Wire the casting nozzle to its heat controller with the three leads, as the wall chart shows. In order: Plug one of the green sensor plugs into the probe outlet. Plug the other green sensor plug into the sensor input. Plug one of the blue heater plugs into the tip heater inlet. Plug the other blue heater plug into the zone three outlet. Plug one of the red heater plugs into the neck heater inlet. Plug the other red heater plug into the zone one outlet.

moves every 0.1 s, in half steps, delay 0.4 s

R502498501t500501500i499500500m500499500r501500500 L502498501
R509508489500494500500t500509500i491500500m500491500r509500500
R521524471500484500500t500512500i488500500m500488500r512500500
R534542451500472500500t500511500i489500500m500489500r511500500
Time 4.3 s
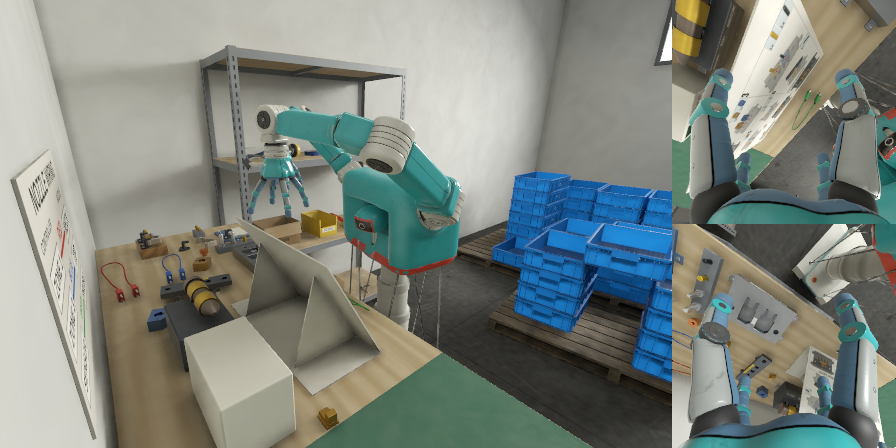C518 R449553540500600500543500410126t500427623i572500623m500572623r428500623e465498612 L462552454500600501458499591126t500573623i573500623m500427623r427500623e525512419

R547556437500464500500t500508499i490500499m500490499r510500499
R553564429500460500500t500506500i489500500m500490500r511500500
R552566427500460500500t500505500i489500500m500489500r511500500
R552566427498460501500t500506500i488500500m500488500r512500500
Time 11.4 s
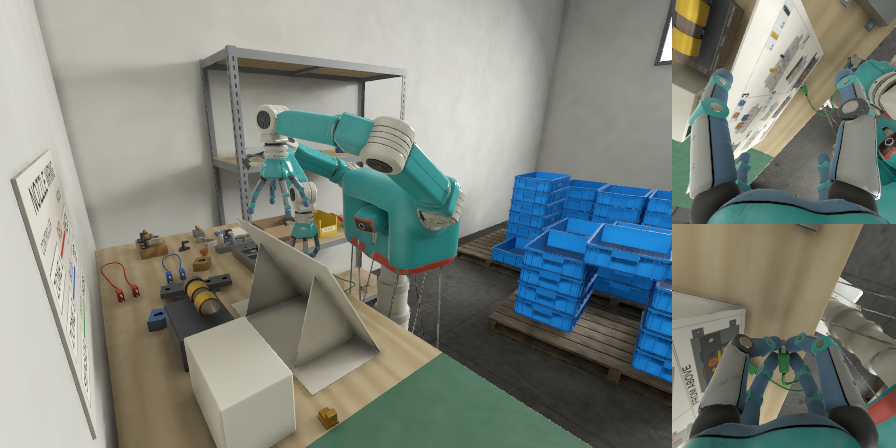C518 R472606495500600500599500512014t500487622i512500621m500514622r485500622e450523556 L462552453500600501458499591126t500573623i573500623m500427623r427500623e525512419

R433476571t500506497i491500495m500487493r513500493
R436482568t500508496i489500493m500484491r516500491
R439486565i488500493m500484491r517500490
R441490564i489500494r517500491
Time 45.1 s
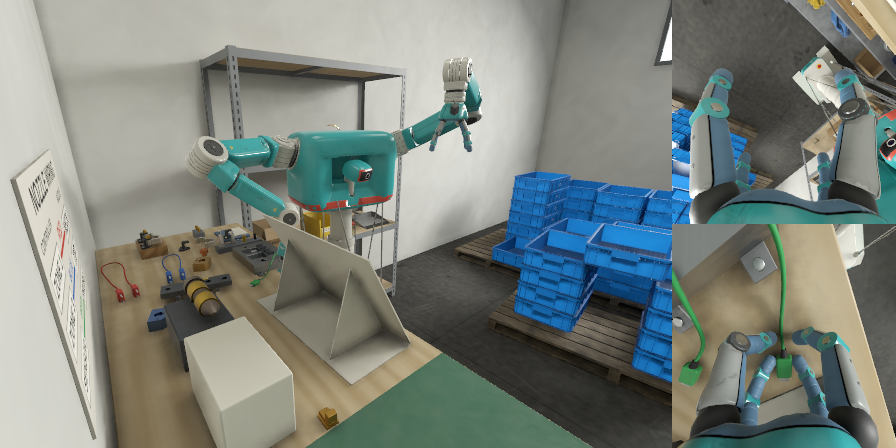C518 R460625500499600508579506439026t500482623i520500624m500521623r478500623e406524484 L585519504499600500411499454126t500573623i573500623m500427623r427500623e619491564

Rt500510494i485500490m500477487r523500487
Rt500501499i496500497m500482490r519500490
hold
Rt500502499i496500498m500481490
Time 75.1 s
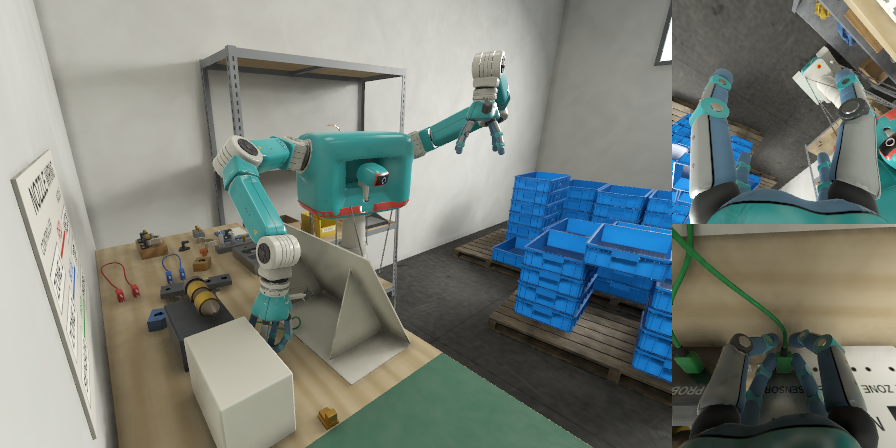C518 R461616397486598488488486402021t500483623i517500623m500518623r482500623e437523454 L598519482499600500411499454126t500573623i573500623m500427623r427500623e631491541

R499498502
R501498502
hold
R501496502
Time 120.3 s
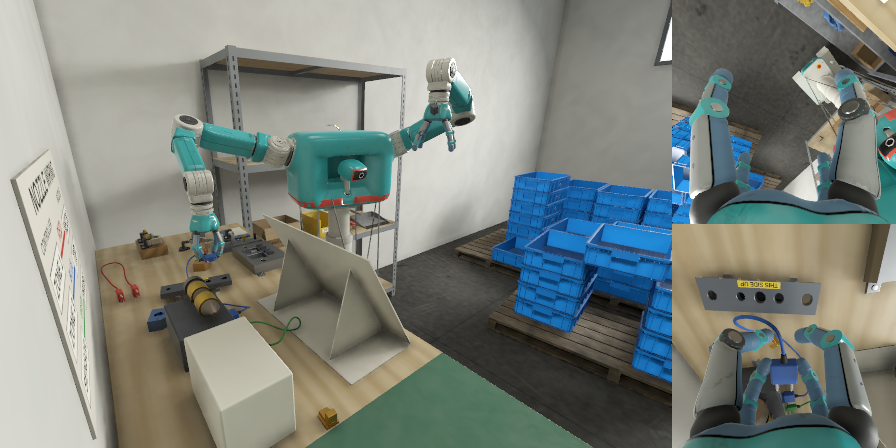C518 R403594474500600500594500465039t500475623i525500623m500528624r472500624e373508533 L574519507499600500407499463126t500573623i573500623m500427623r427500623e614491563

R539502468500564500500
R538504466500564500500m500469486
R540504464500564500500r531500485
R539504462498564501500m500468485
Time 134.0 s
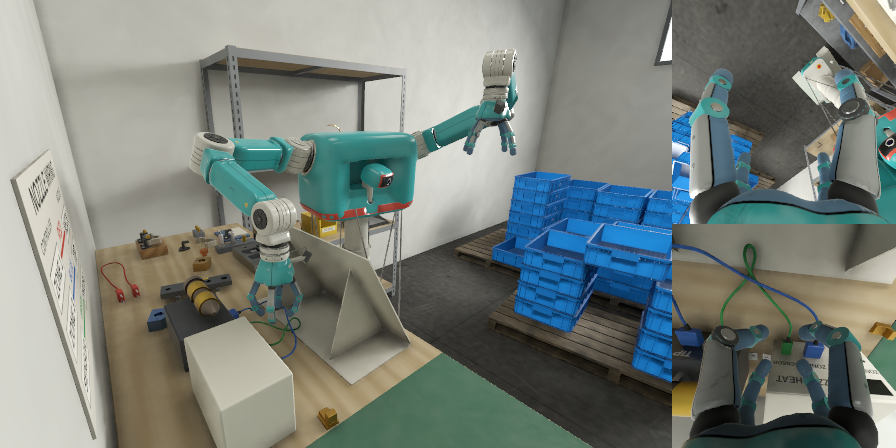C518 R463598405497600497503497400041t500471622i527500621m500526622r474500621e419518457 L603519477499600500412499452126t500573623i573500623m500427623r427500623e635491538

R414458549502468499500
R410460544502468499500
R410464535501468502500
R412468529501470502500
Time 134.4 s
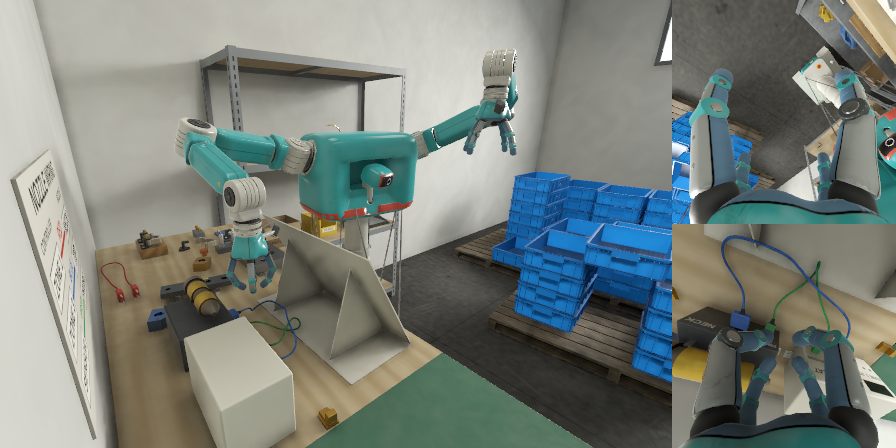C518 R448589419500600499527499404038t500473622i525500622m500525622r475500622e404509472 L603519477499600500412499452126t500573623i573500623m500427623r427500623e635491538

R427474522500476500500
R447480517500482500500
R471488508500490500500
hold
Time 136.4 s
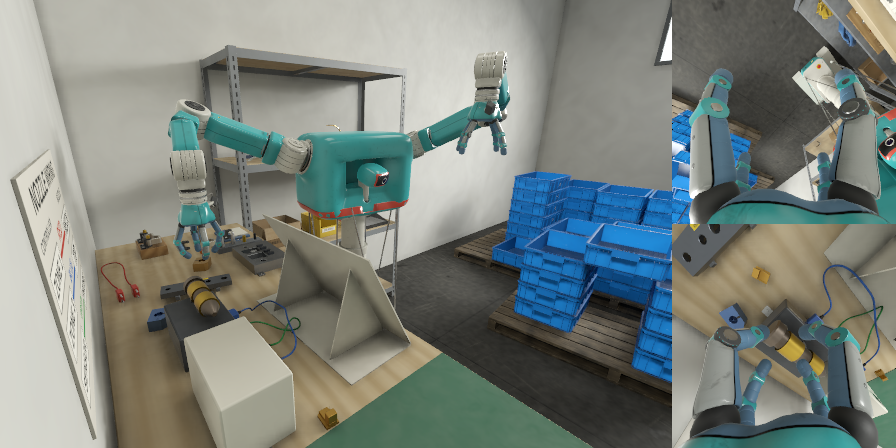C518 R412577440500600500560500420047t500470623i530500623m500530623r470500623e390498505 L598519485499600500412499452126t500573623i573500623m500427623r427500623e630491547

B439500500
B445500500
B453500500
B464500500
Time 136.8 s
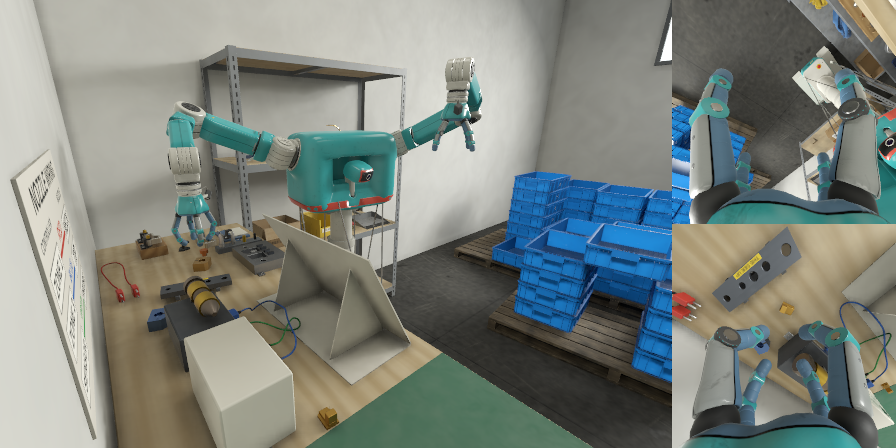C518 R400577462500600500560500420047t500470623i530500623m500530623r470500623e378498527 L586519508499600500412499452126t500573623i573500623m500427623r427500623e618491568

B477500500
B490500500
hold
hold
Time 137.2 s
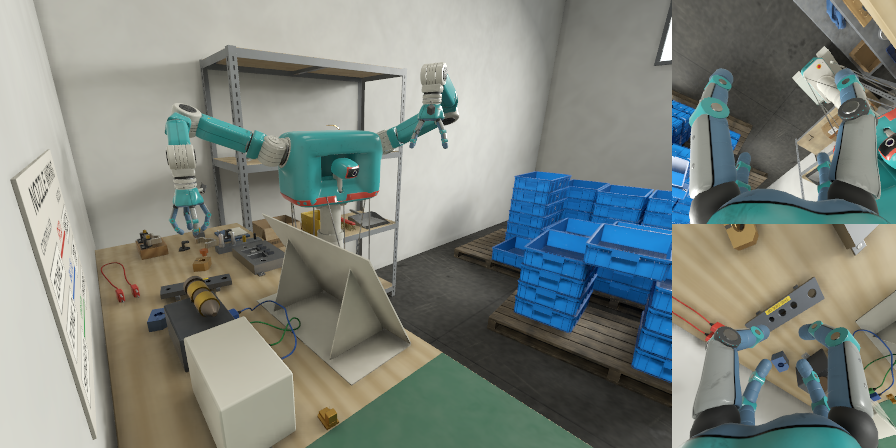C518 R389577483500600499560499420047t500470623i530500623m500530623r470500623e366498547 L574519529499600500412499452126t500573623i573500623m500427623r427500623e607491589

hold
hold
hold
hold
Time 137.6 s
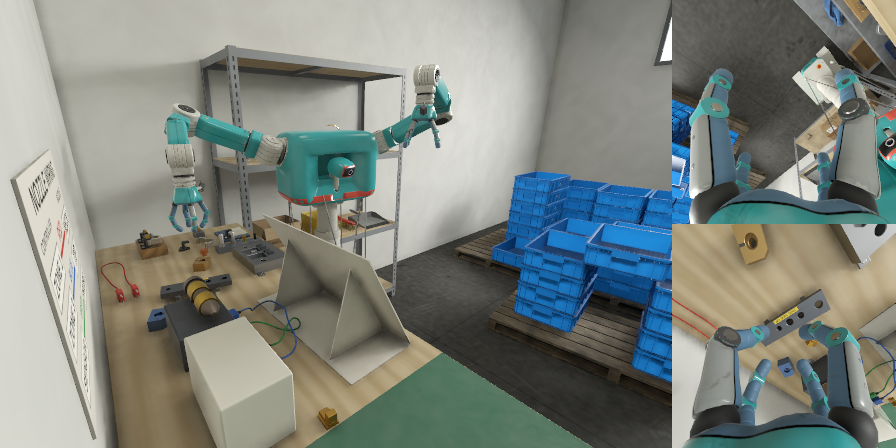C518 R386577488500600500560500420047t500470623i530500623m500530623r470500623e363498553 L572519533499600500412499452126t500573623i573500623m500427623r427500623e604491594

R476512496500488500500
R446528492500474500500
R423540490500462500500
R411548487500456500500
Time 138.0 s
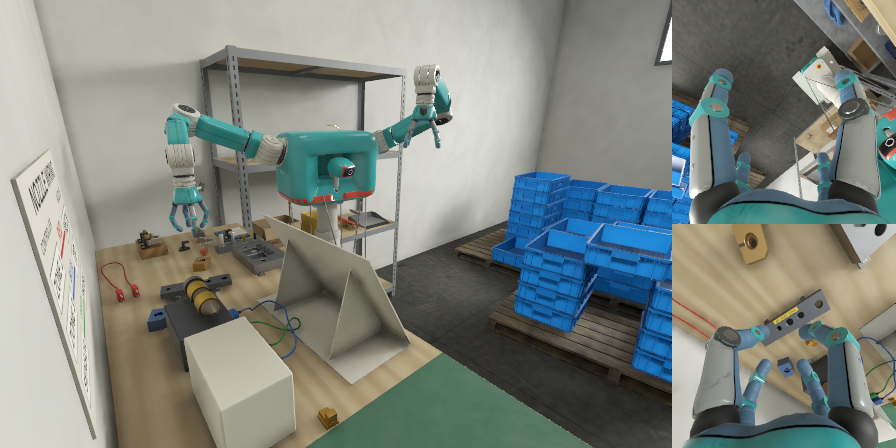C518 R386577488500600500560500420047t500470623i530500623m500530623r470500623e363498553 L572519534499600500412499452126t500573623i573500623m500427623r427500623e604491594

R409550486500454500500
R408552484498452501500
R412556481498450501500
R417560478501448502500
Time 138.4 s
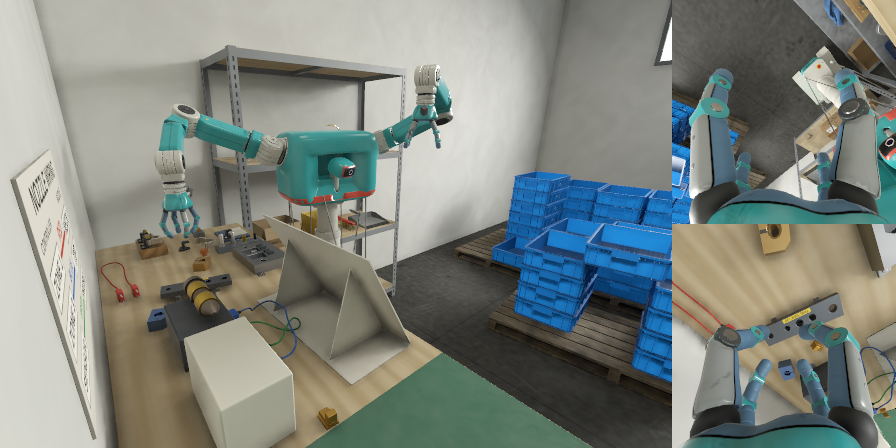C518 R376583486500600500572500431047t500470623i530500623m500530623r470500623e364499551 L572519533499600500412499452126t500573623i573500623m500427623r427500623e604491594

R426568473501450502500
R436572470498454501500
R453564472498462501500
R465548479499470502500
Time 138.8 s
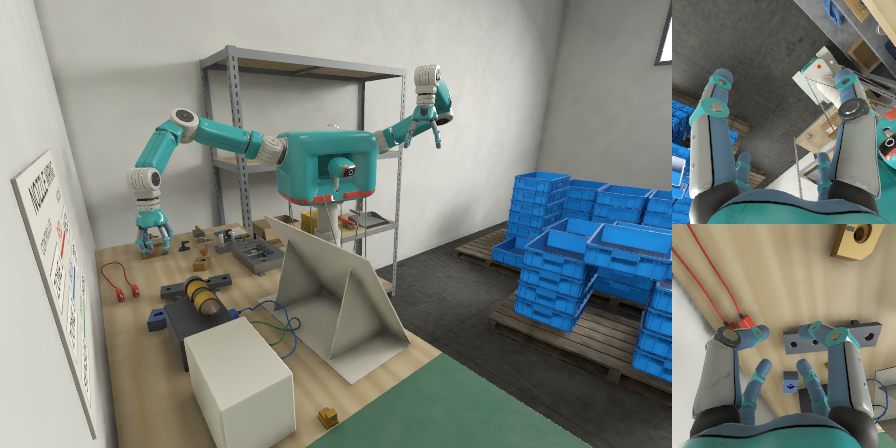C518 R357595482501600500592499460047t500470623i530500623m500530623r470500623e365504545 L572519533499600500412499452126t500573623i573500623m500427623r427500623e604491594

R482524486499482502500
R495506495
hold
hold
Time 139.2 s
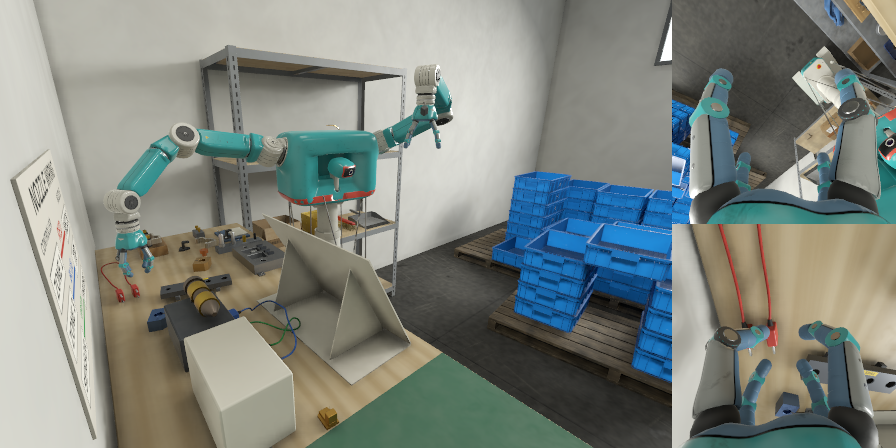C518 R344610477501600501600499491047t500470623i530500623m500530623r470500623e369516532 L572519533499600500412499452126t500573623i573500623m500427623r427500623e604491594

hold
R490512509t500501500i499500500m500499500r501500500
R481526514
R484532511
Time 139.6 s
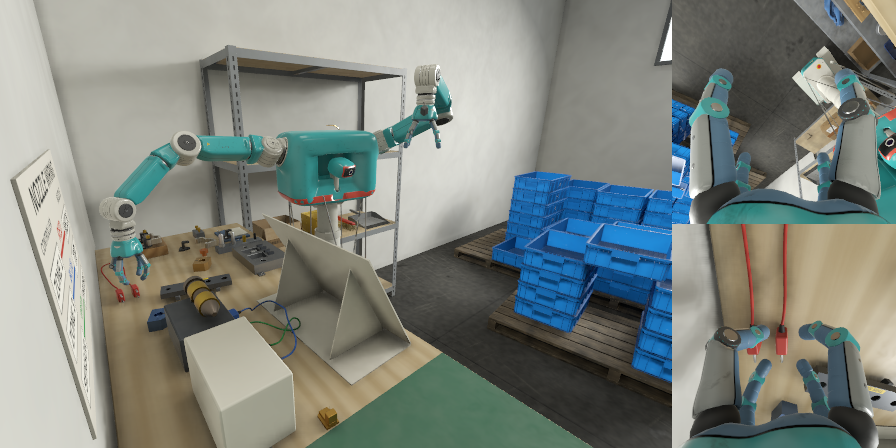C518 R341613475500600500600500499047t500470623i530500623m500530623r470500623e370521529 L572519533499600500412499452126t500573623i573500623m500427623r427500623e604491594

R493528504
R501520504
R504512505
R508502508
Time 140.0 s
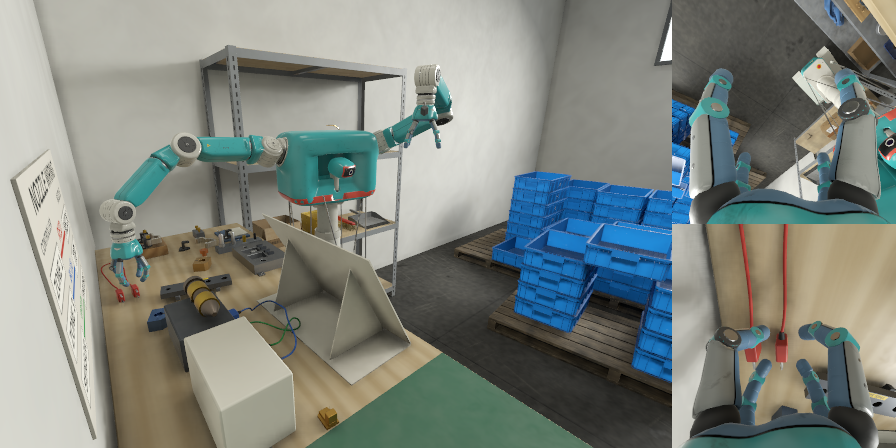C518 R340616476500600500600500499046t500471623i530500623m500530623r470500623e370523529 L572519533499600500412499452126t500573623i573500623m500427623r427500623e604491594

R511494511
R513488515
R513486517
R515490517
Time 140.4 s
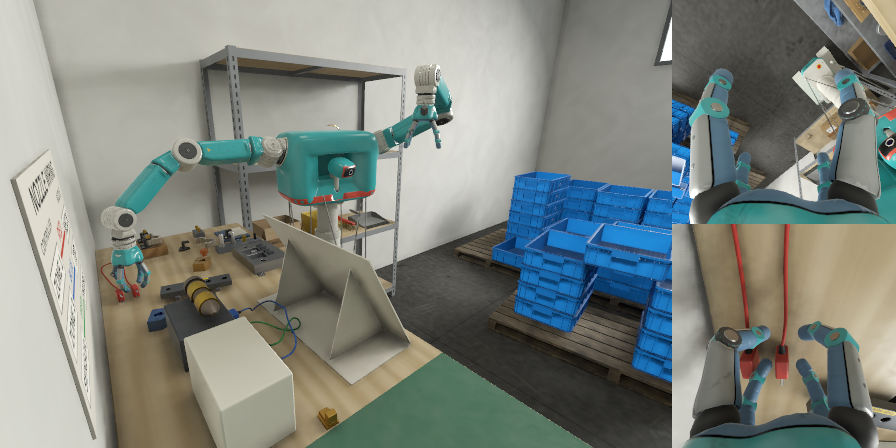C518 R339621477500600500600500499045t500471623i529500623m500530623r471500623e371526528 L572519533499600500412499452126t500573623i573500623m500427623r427500623e604491594

R515494517
R514496515
R514498515
R513502515
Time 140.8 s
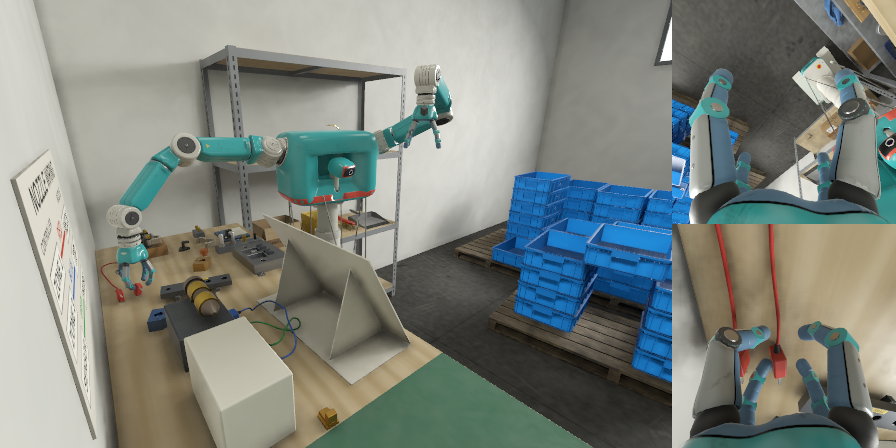C518 R342620480500600500600500499045t500471623i529500623m500530623r471500623e369521531 L572519533499600500412499452126t500573623i573500623m500427623r427500623e604491594

R508502512t500496500i504500500m500504500r496500500
R485482504t500489500i510500500m500510500r490500500
R463466496t500490500i510500500r490500500
R470472496
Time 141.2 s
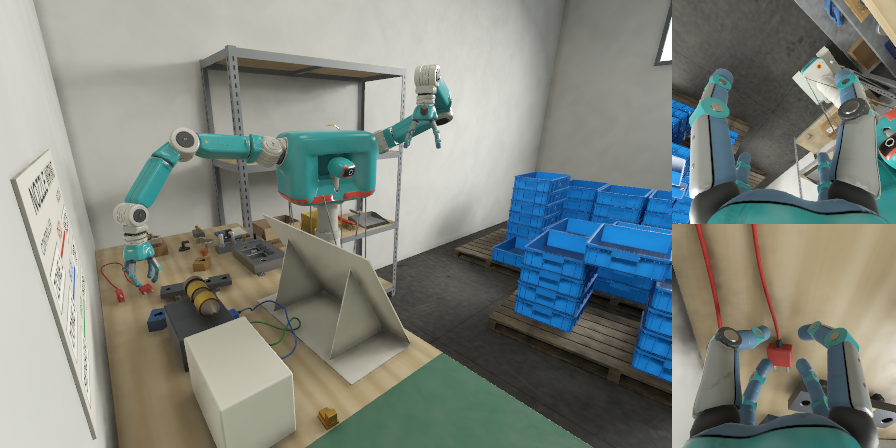C518 R345619483500600500600500499045t500471623i529500623m500530623r471500623e368518533 L572519533499600500412499452126t500573623i573500623m500427623r427500623e604491594

R489488499
hold
hold
hold
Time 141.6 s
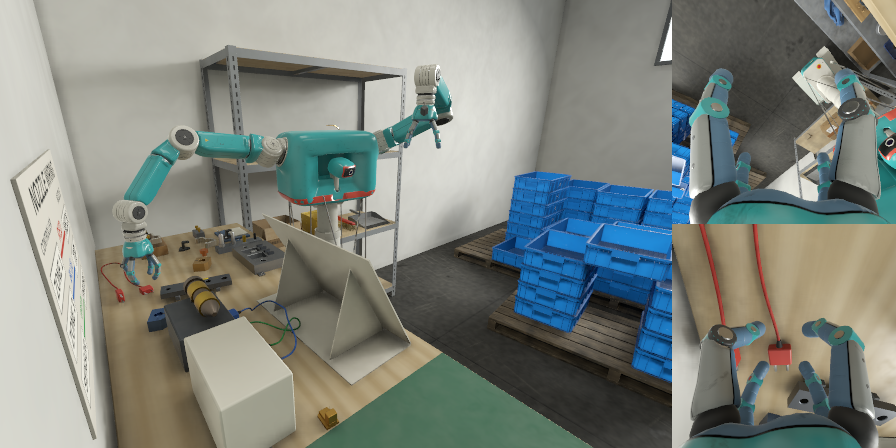C518 R342616484499600500600501499060t500463623i536500623m500536623r464500623e367516534 L572519533499600500412499452126t500573623i573500623m500427623r427500623e604491594

R504522499505494505500
R505542496511488509500
R503548497508492508500
R499538498
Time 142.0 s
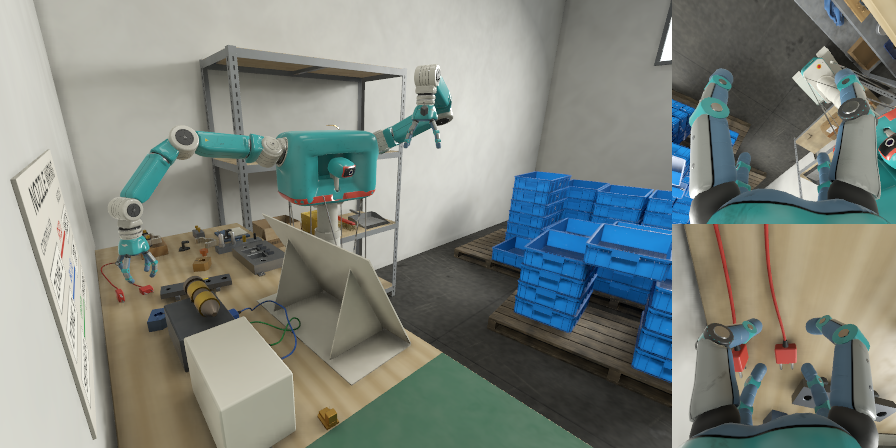C518 R341615483500600500600500499065t500460623i540500623m500539623r460500623e367516534 L572519533499600500412499452126t500573623i573500623m500427623r427500623e604491594

R499520502
hold
Rt500509500i492500500m500492500r508500500
R501502502t500512500i488500500m500488500r512500500
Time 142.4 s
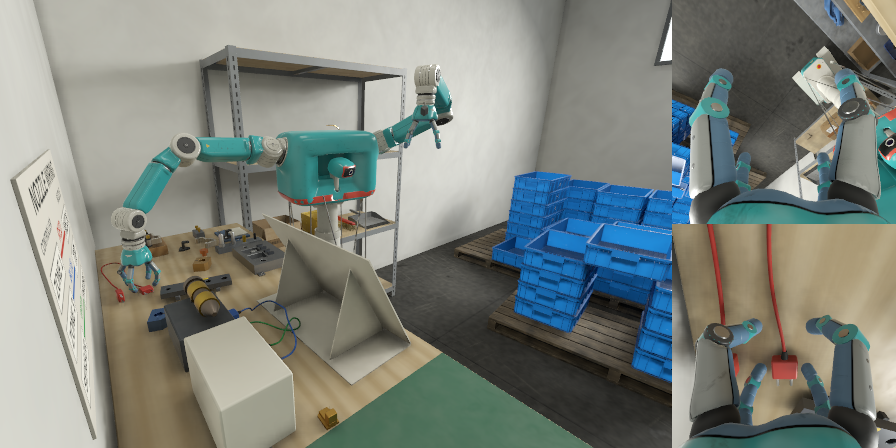C518 R342624483495600505600505505065t500460623i540500623m500539623r460500623e369522530 L572519533499600500412499452126t500573623i573500623m500427623r427500623e604491594

Rt500512500i488500500
R499502502t500506500i495500500m500489500r510500500
Rt500504500i495500500m500501500r499500500
Rt500509496i487500495m500486495r514500495
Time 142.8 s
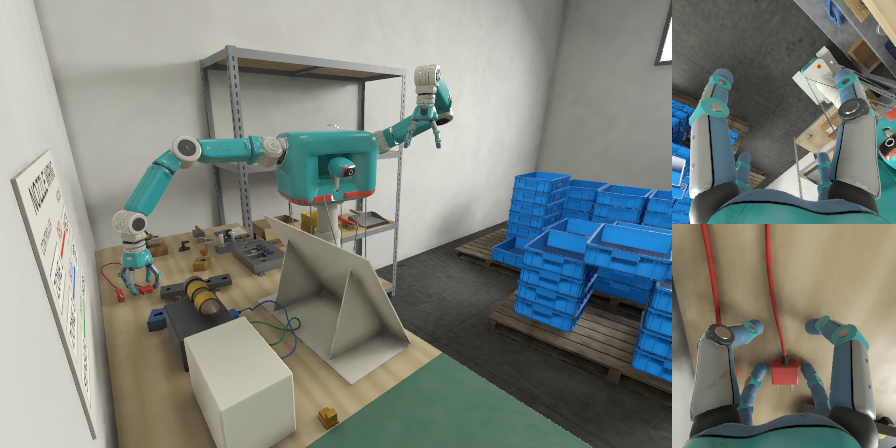C518 R342625483495600505600505504059t500464623i537500623m500538623r463500623e370524530 L572519533499600500412499452126t500573623i573500623m500427623r427500623e604491594

Rt500520490i471500485m500470486r530500486
Rt500526484i464500475m500460475r540500475
Rt500518489i475500483m500463478r537500478
Rt500503499i495500499m500468483r532500483
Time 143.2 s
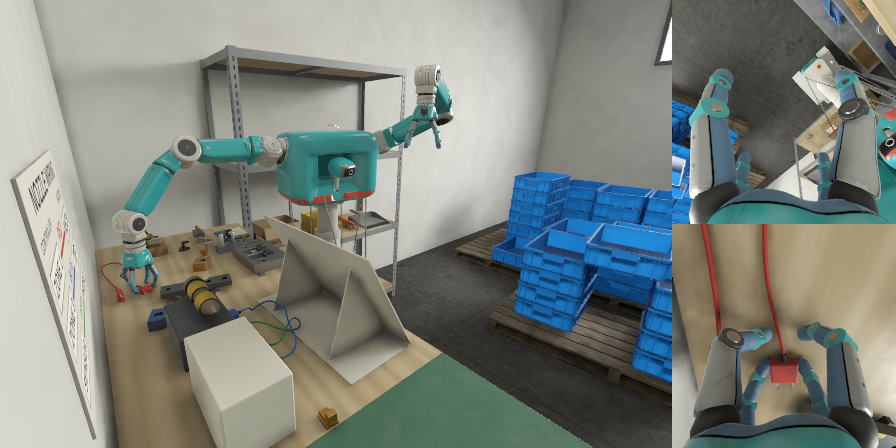C518 R342625482495600504600505505043t500474623i527500623m500531623r469500623e370524530 L572519533499600500412499452126t500573623i573500623m500427623r427500623e604491594

Rt500483509i523500513m500496501r503500501
Rm500495501r504500501
Rm500494501r505500501
Rm500492500r507500500
